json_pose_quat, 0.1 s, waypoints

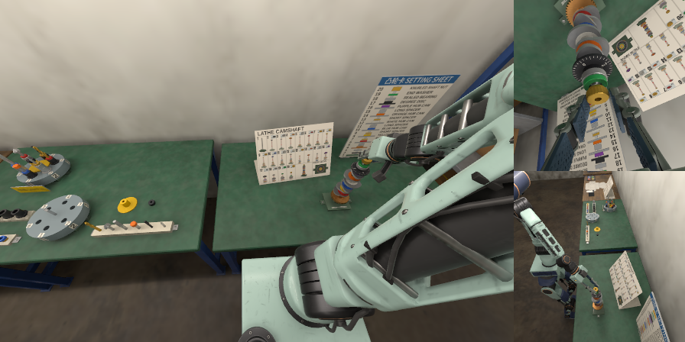R 403 -304 346, 58 -24 -78, 39 92 1, 35. Base. Camera -5 130 805, 62 -4 -78, -6 -100 0
{"arm": {"position": [0.403, -0.304, 0.346], "rotation": [0.325, 0.187, 0.925, -0.063], "gripper": 0.035}, "base": [0.000, 0.000, 0.000]}

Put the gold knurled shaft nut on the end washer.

{"arm": {"position": [0.404, -0.303, 0.346], "rotation": [0.325, 0.186, 0.925, -0.059], "gripper": 0.050}}
